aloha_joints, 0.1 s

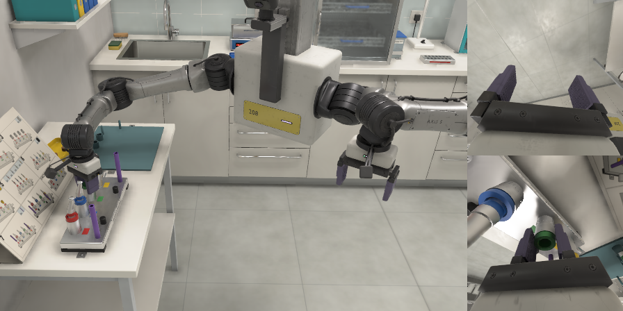R joints 68 56 -69 92 78 -92 34, 551 -378 78, 0 0 -100, -1 -100 0, 34. L joints 141 73 -123 116 110 -99 41, 399 398 303, 0 0 -100, 0 -100 0, 94. Torso joints 329. Base. Camera 1210 562 851, -72 -45 -53, -54 84 2
[2.467, 1.271, -2.141, 2.029, 1.917, -1.730, 0.712, 1.00, 1.189, 0.981, -1.207, 1.598, 1.364, -1.613, 0.588, 0.36, 0.329, 0.000, 0.000, 0.000]

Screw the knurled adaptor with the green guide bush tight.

[2.467, 1.271, -2.141, 2.029, 1.917, -1.730, 0.712, 1.00, 1.164, 0.976, -1.169, 1.599, 1.347, -1.630, 1.083, 0.01, 0.329, 0.000, 0.000, 0.000]
